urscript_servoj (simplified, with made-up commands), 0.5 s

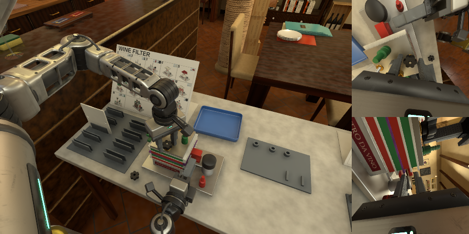R joints 6 9 -56 93 -84 -26 5, 433 88 98, 86 51 0, 0 0 100, 21. L joints 86 47 -97 115 83 -82 -24, 390 166 153, 0 0 -100, -100 4 0, 40. Torso joints 472. Base. Camera 192 -179 662, 40 59 -70, 82 -57 -1
right: servoj([0.1003, 0.1622, -0.9851, 1.6163, -1.4722, -0.4488, 0.0803])
right: rq_move(207)
left: servoj([1.5039, 0.8125, -1.6966, 2.0016, 1.4547, -1.4317, -0.4123])
left: rq_move(161)
set_torso([0.472])
set_base([0.000, 0.000, 0.0000])

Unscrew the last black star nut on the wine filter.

right: servoj([0.1003, 0.1622, -0.9852, 1.6161, -1.4729, -0.4488, 0.0811])
left: servoj([1.5240, 0.8098, -1.7208, 2.0011, 1.4641, -1.4184, -1.5022])
set_base([0.000, 0.000, -0.0001])
